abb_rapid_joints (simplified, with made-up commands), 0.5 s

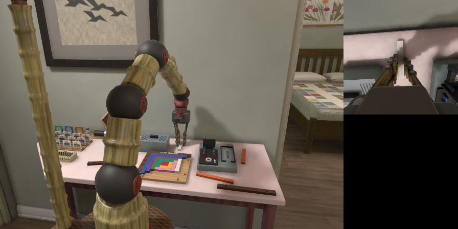R joints -7 21 28 78 0 53 -7, 661 76 22, 0 0 -100, 23 -97 0, 17. Torso joints 22. Base. Camera -419 -391 596, 85 41 -33, 43 -90 -1
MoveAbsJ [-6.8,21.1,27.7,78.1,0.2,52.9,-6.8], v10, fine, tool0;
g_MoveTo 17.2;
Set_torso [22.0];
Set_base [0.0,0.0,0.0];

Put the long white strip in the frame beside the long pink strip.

MoveAbsJ [-6.7,18.6,26.7,79.0,0.2,55.4,-6.8], v60, fine, tool0;
g_MoveTo 11.1;
Set_base [0.2,0.0,0.0];
